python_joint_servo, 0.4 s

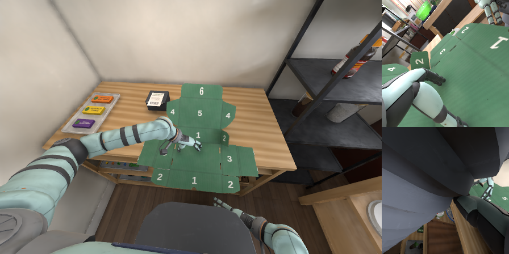R joints -41 12 -11 132 68 -68 -49, 171 -139 741, 11 18 -98, 53 82 21, 22, tips 46 87 62, 22 117 86, 4 128 88. L joints 49 44 -61 104 86 -58 -6, 415 51 813, 1 -3 -100, -17 98 -3, 81, tips 13 10 102, 18 -88 105, 3 -90 105. Torso joints 253. Base. Head 6 46. Camera 127 9 1372, 61 7 -79, 10 -99 -1
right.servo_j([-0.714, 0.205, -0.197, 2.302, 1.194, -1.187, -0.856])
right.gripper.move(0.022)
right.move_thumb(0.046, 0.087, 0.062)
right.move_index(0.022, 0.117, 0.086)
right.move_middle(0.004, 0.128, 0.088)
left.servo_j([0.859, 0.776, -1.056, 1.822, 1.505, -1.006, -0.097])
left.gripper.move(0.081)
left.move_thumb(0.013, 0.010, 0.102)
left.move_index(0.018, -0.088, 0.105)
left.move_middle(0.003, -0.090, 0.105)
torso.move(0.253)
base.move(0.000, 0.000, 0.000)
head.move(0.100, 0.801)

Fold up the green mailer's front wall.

right.servo_j([-0.559, 0.238, -0.365, 2.303, 0.961, -1.149, -0.585])
right.gripper.move(0.023)
right.move_thumb(0.047, 0.087, 0.062)
right.move_index(0.022, 0.120, 0.081)
right.move_middle(0.004, 0.129, 0.085)
left.servo_j([0.851, 0.767, -1.063, 1.804, 1.500, -1.003, -0.105])
left.gripper.move(0.072)
left.move_thumb(0.014, 0.006, 0.103)
left.move_index(0.018, -0.090, 0.104)
left.move_middle(0.003, -0.086, 0.106)
head.move(0.102, 0.800)
